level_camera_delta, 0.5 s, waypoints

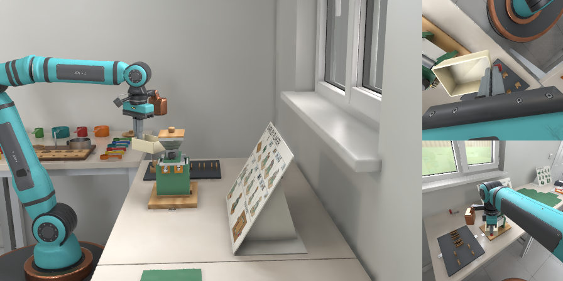R -274 406 1741, -6 100 3, -82 -6 56, 2. Camera 586, 0 24 97, 100 2 0

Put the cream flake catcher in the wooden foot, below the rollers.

R458589378498438497498
